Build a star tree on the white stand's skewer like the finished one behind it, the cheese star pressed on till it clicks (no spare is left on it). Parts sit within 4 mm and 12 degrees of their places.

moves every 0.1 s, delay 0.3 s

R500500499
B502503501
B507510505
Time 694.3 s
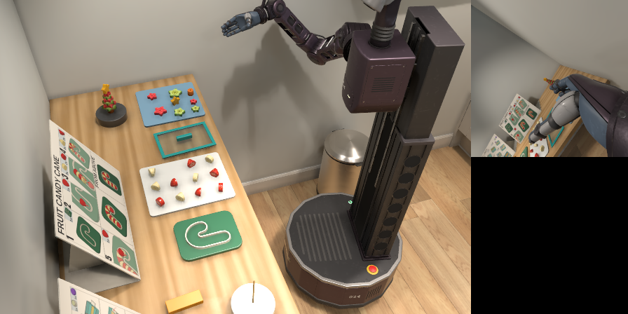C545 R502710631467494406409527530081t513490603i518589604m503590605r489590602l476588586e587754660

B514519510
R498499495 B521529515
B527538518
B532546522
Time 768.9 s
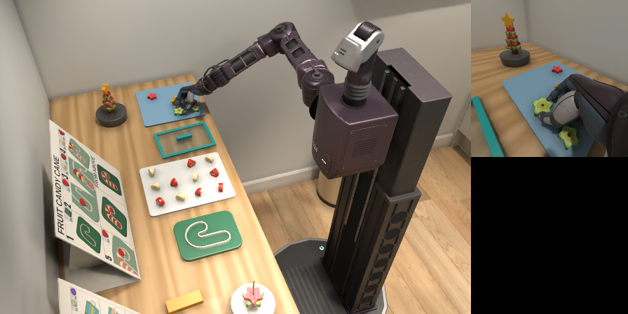C545 R451771590459581458428500569012t513522604i512556605m506537555r492534550l482534545e545707605

R499456487500498500500
R497458477500496500500
R494464466500494500500
R492472454500492500500r500501499
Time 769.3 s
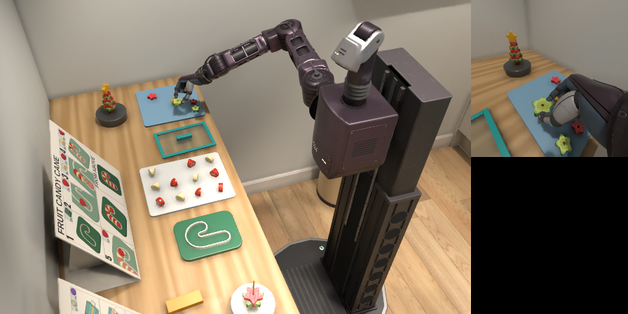C545 R451758590459581458428500570012t513522604i512556605m506537554r491534548l482535543e549704606

R491481447500490500500
R490486443500490500500
R490488442500490500500
R491489441500489500500
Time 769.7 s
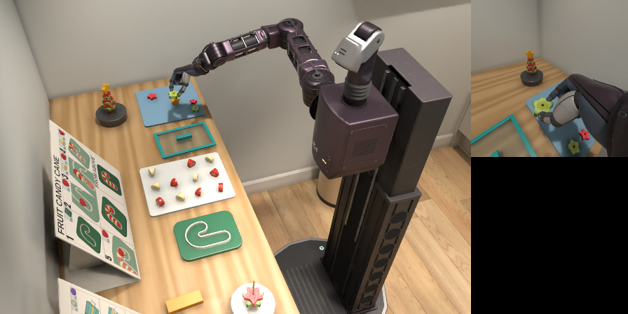C545 R449743577462581455423500564012t513522604i512556605m506538553r492535547l482535543e547703605

R493490441500489500500
R495490441500489500500
R496490441499489500500
R498490442499489500500
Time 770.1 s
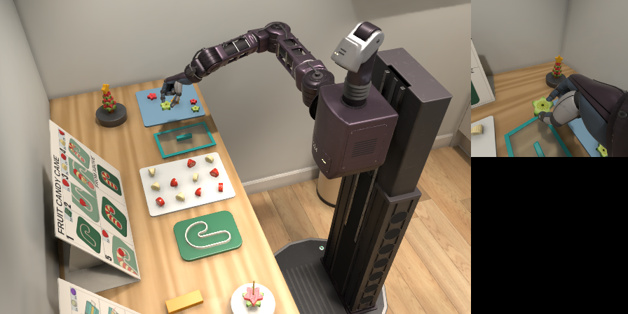C545 R445738554469581450415500552012t513522604i512556605m506538553r492536547l482535543e535705602

R500491441500489500500
R502492440500489501500e467495477
R504493440500489501500e468492475
R507492440500488500500e469494473
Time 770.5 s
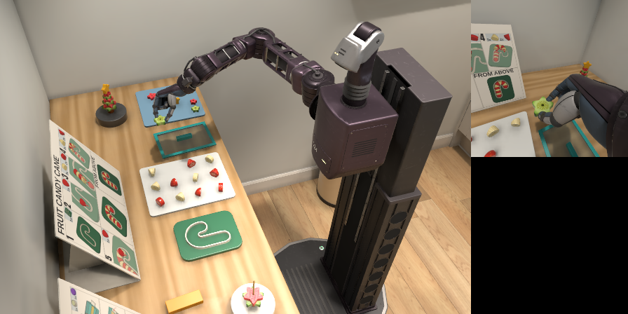C545 R443734531478581446408500539012t513522604i512556605m506538553r492536547l482535543e521707595

R510494441500488500500e472499471
R511494442499488500500e474499470
R514495442499488500500e475498468
R517495442500488500500e476498466
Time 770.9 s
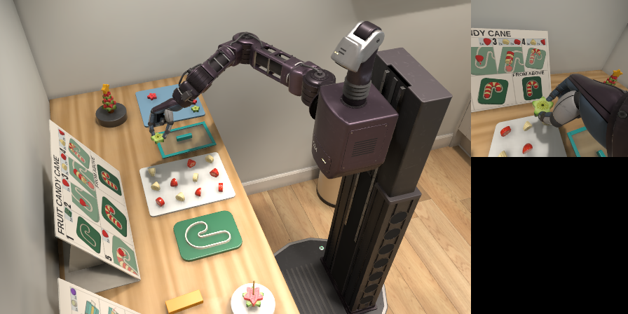C545 R445732507486581443403500524012t513522604i512556605m506538553r492536547l482535543e508705585

R520496443500488500500e478496464
R522497445500489500500
R525499446500489500500
R527499448500489501500
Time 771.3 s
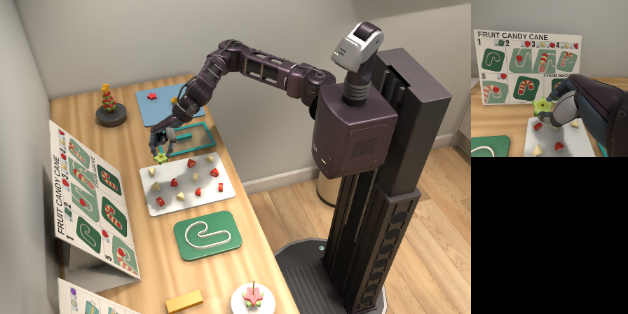C545 R450730484496581441400500507012t513522604i512556605m506538553r492536547l482535543e497704572

R530500448499488500500
R532501450499489500500e489499462
R534502451500489500500e490499460
R536502453500489500500
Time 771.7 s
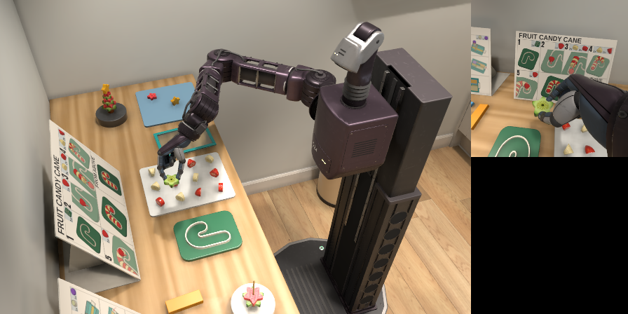C545 R460729462505581442400500491012t513522604i512556605m506538553r492536547l482535543e490704556

R538503453500489500500
R537504454500489500500e497500458
R538503453500489500500e500498456
R538503453500489500500e502499456
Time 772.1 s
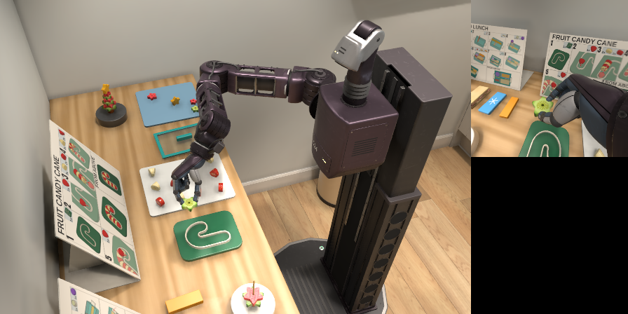C545 R473730442514581443403500476012t513522604i512556605m506538553r492536547l482535543e486704540

R538503454499489500500e505501455
R538502454499489500500
R538503454500489500500
R536504455500490501500
